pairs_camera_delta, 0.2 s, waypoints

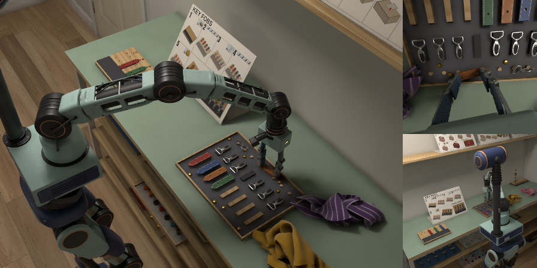R 235 109 1724, 0 69 72, -72 -50 48, 54. Base. Camera 2211, 0 -69 -72

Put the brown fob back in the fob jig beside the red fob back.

position x=+0 y=+1 z=+1 grip=-10
